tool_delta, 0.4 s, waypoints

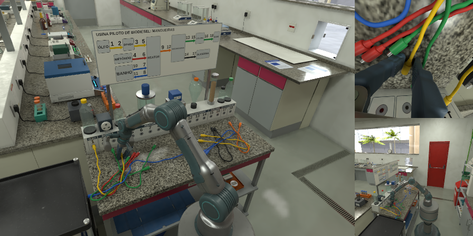R -303 948 993, -26 97 3, -89 -22 -41, 22. Base. Camera 962, 2 55 83, 100 -4 0

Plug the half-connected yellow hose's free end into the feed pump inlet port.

R500500502499500500478 B500500500
